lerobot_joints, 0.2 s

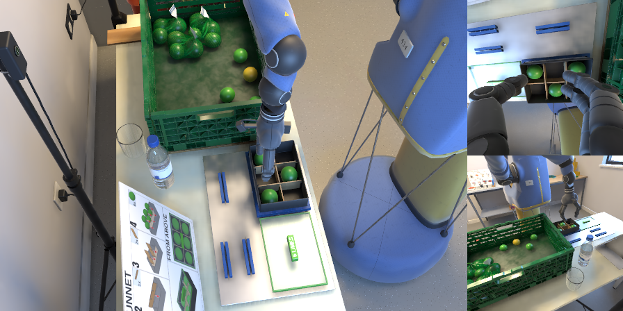R joints 123 16 -116 125 -57 10 -52, 587 46 155, 9 7 -99, -36 -93 -10, 66, tips 0 -45 177, 15 43 178, -15 43 178. Torso joints 560. Camera 881 712 1250, -17 -54 -83, -94 34 -3
{"j1.pos": 122.9, "j2.pos": 16.1, "j3.pos": -116.4, "j4.pos": 125.4, "j5.pos": -56.8, "j6.pos": 10.2, "j7.pos": -51.6, "grip.pos": 43, "thumb_x.pos": 0.0, "thumb_y.pos": -45.2, "thumb_z.pos": 177.1, "index_x.pos": 15.2, "index_y.pos": 42.7, "index_z.pos": 178.1, "middle_x.pos": -15.2, "middle_y.pos": 43.4, "middle_z.pos": 178.3, "t1.pos": 560.1}

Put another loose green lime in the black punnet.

{"j1.pos": 127.1, "j2.pos": 20.7, "j3.pos": -115.4, "j4.pos": 130.3, "j5.pos": -58.6, "j6.pos": 8.4, "j7.pos": -45.0, "grip.pos": 45, "thumb_x.pos": 0.0, "thumb_y.pos": -46.4, "thumb_z.pos": 177.0, "index_x.pos": 15.2, "index_y.pos": 44.1, "index_z.pos": 178.1, "middle_x.pos": -15.2, "middle_y.pos": 44.9, "middle_z.pos": 178.3, "t1.pos": 560.2}
